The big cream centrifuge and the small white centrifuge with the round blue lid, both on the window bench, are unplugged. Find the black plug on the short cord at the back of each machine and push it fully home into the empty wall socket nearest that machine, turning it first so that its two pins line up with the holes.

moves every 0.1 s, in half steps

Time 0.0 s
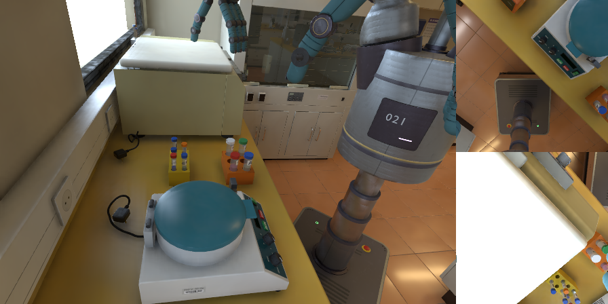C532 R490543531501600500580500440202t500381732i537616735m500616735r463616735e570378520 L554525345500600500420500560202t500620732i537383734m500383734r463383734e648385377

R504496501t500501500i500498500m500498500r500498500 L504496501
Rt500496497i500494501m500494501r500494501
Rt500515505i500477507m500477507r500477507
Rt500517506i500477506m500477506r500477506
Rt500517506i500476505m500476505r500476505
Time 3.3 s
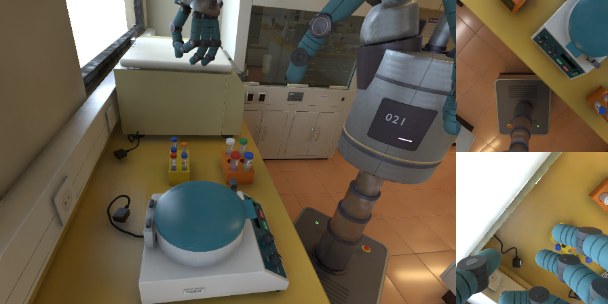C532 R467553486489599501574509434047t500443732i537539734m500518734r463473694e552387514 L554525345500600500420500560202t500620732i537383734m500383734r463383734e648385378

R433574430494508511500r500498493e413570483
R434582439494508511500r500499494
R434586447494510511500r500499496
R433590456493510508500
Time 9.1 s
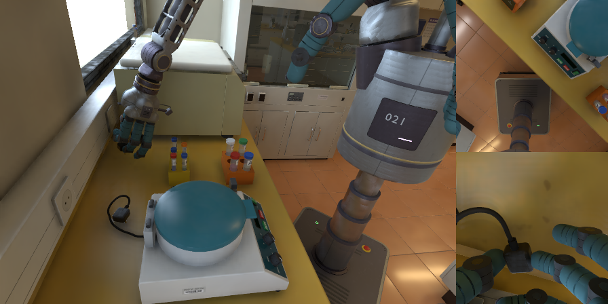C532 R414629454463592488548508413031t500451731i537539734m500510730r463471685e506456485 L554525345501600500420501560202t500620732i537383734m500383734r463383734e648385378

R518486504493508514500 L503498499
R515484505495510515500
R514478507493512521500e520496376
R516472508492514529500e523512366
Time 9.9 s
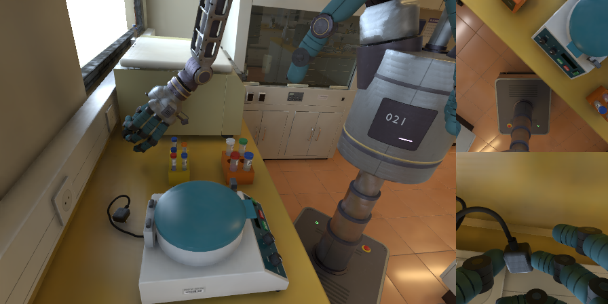C532 R419619457428568483530508405031t500451731i537539734m500510730r463471685e513455448 L554525345500600500420500560202t500620732i537383734m500383734r463383734e648385378

R516470514489514543500
R516472516486514542500
R511472518482514540500
R504476525480516540500
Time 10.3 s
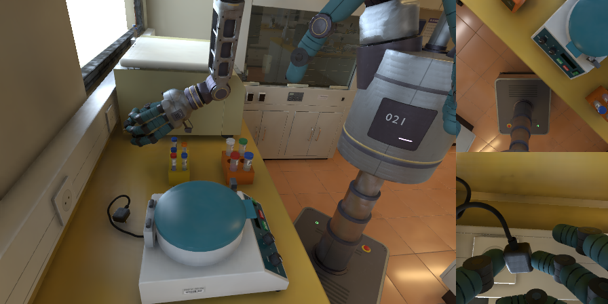C532 R420611461411543485519505402031t500451731i537539734m500510730r463471685e512467443 L554525345500600500420501560202t500620732i537383734m500383734r463383734e648385378

R497478527479520537500
R491482526476522532500
R487484525478520526500 L504498499
R488488523481518519500
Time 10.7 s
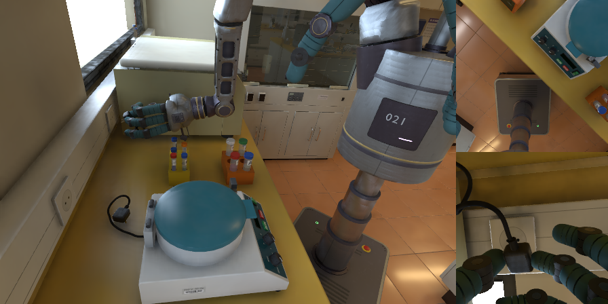C532 R417607466402520493506492400031t500451731i537539734m500510730r463471685e510480447 L554525345500600500420500560202t500620732i537383734m500383734r463383734e648385378

R490490518485514514500
R494492513490510511500
R497492509494506506500
hold
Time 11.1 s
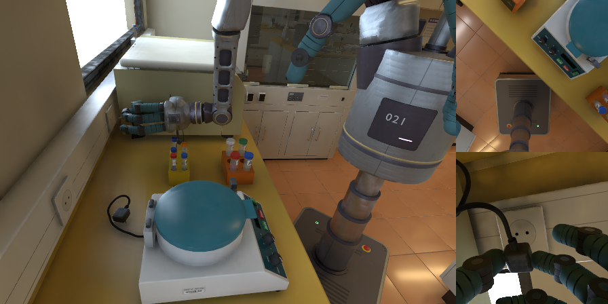C532 R415605469401512499499484401031t500451731i537539734m500510730r463471685e509485450 L554525345500600500420500560202t500620732i537383734m500383734r463383734e648385378

R504496501500502500500
hold
R504496499
hold
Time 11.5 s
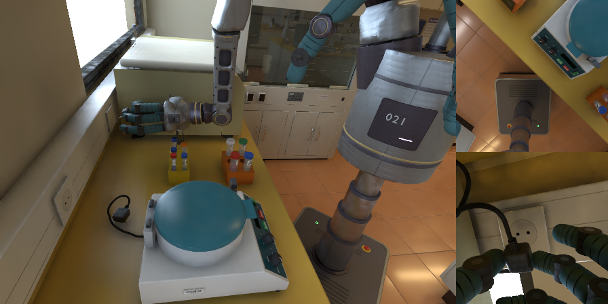C532 R415605469401512500498484401031t500451731i537539734m500510730r463471685e509485450 L554525345500600500420500560202t500620732i537383734m500383734r463383734e648385378

R499498502
R491504501
R484506503
R482506502
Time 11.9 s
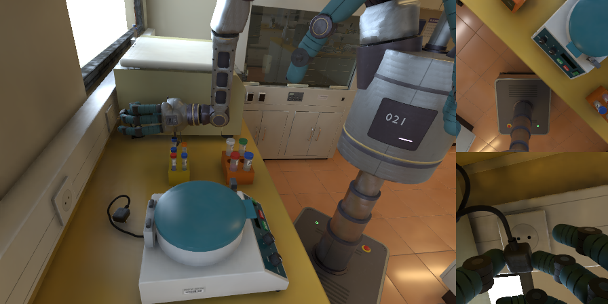C532 R412607470401512500498484401031t500451731i537539734m500510730r463471685e509487450 L554525345500600500420500560202t500620732i537383734m500383734r463383734e648385378

R485502501e497516509
R488498498500498500500e499512510 Le492508497
R494496500
hold
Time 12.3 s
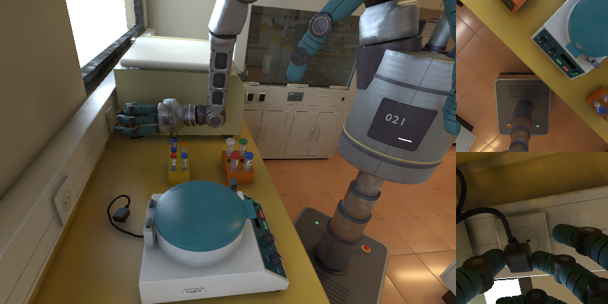C532 R409608469401511499499484401031t500451731i537539734m500510731r463471685e509488452 L554525345500600500420500560202t500620732i537383734m500383734r463383734e648385378

hold
hold
hold
R500494500
hold
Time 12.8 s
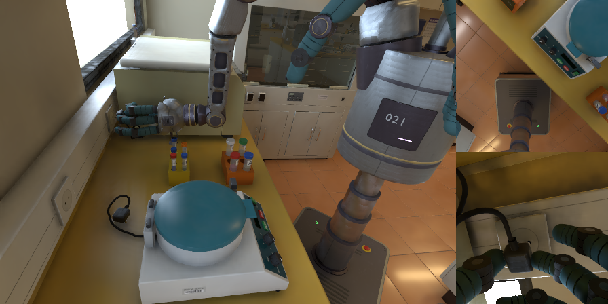C532 R409608469401512499499484401031t500451731i537539734m500510731r463471685e509488452 L554525345500600500420500560202t500620732i537383734m500383734r463383734e648385378

R499492502
R499492502
R497492501
R498494499
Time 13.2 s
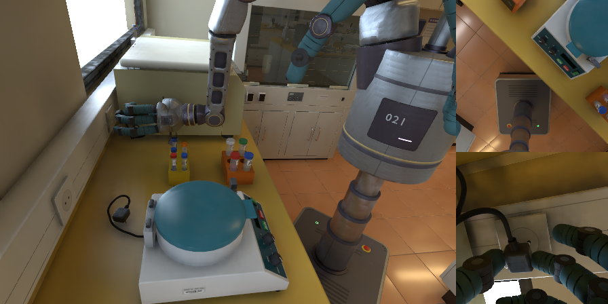C532 R408608470401512499499484401031t500451731i537539734m500510731r463471685e509488452 L554525345500600500420500560202t500620732i537383734m500383734r463383734e648385378

R498496499
R498496499
R497494501
R497494501
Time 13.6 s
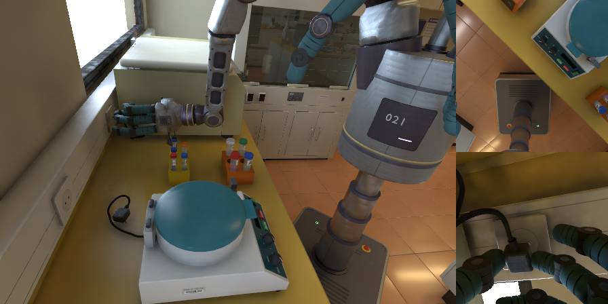C532 R407608469401512499499484401031t500451731i537539734m500510731r463471685e509488452 L554525345500600500420500560202t500620732i537383734m500383734r463383734e648385378

R498494499
R498496499
R498494499
R498494499
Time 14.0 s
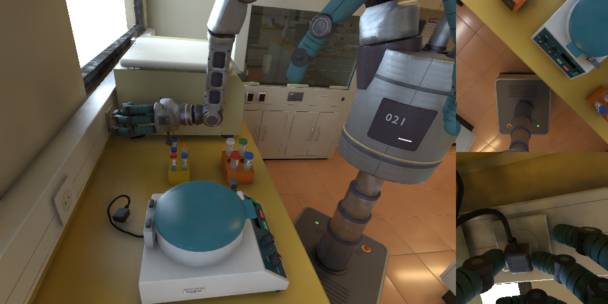C532 R406608469401512499499484401031t500451731i537539734m500510730r463471685e509488452 L554525345500600500420500560202t500620732i537383734m500383734r463383734e648385378

R496494499
R502494501
hold
R502494501
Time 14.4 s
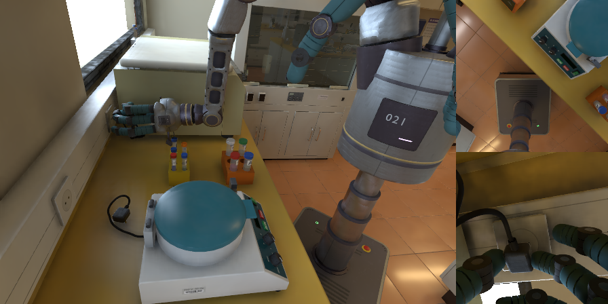C532 R406608469401512499499484401031t500451731i537539734m500510730r463471685e509488452 L554525345500600500420500560202t500620732i537383734m500383734r463383734e648385378

hold
hold
hold
hold
R502498501499500502500
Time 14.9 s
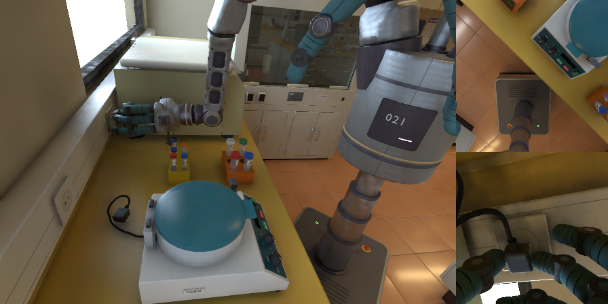C532 R406608469401512499499484401031t500451731i537539734m500510731r463471685e509488452 L554525345500600500420500560202t500620732i537383734m500383734r463383734e648385378

R500504500
R498506499
R498508499
R496510501
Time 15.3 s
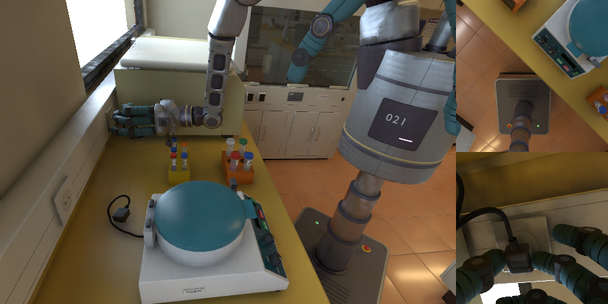C532 R406609469401511499499484401031t500451731i537539734m500510730r463471685e509490452 L554525345500600500420500560202t500620732i537383734m500383734r463383734e648385378

R494510500
R492508499t500500501m500485492
R487502500t500499502m500480490
R485500501m500480490
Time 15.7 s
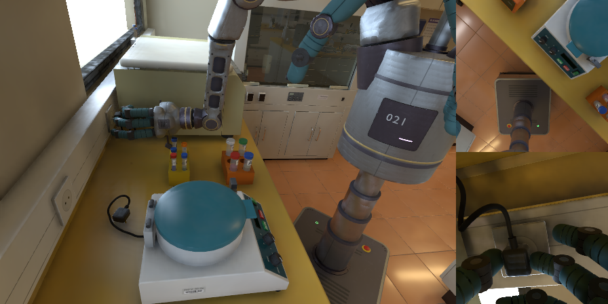C532 R405611469401511499499484401032t500447733i537539734m500506727r463471685e509492452 L554525345500600500420500560202t500620732i537383734m500383734r463383734e648385378

R487496502t500506500m500481489
R488496504t500513498m500482490
R485494506t500520495
R484494505
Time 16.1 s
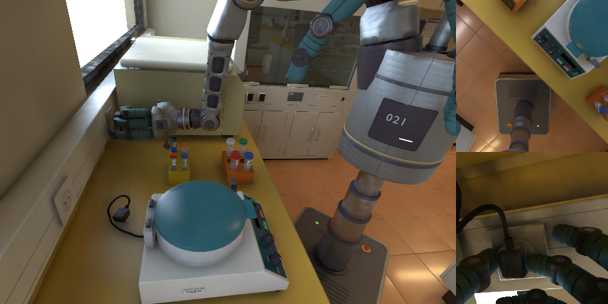C532 R404611468401511500499484401030t500445733i537539734m500503724r463471685e509492452 L554525345500600500420500560202t500620732i537383734m500383734r463383734e648385378

R504496501500500500500
R506496500t500509498m500491500
Rt500513497m500490500
Rt500517496
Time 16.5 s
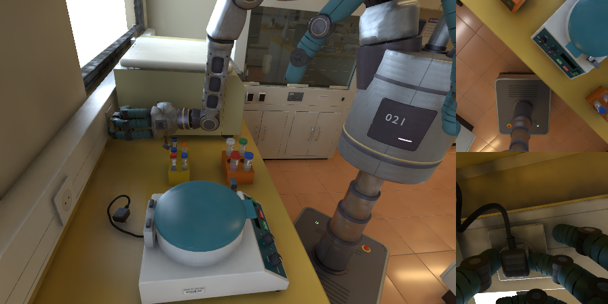C532 R404611468401511499499484401031t500447732i537539734m500506729r463471685e509492451 L554525345501600500420501560202t500620732i537383734m500383734r463383734e648385378

R502496505t500520496m500485495
Rt500523495m500481490 L504496501
Rt500503498m500496502
Rt500494498m500497503
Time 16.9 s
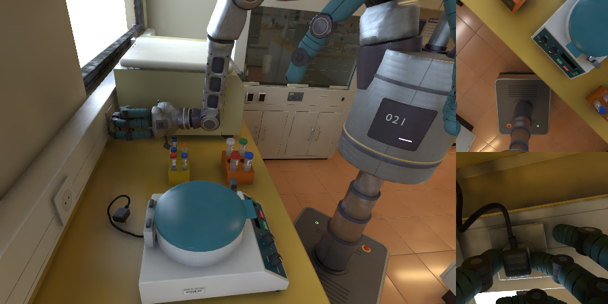C532 R404611468401511499499484401031t500448732i537539734m500508730r463471685e509492452 L554525345500600500420500560202t500620732i537383734m500383734r463383734e648385378

Rt500487497m500499503
Rt500481498m500504503
Rt500489500m500508503
Rt500500502m500511502
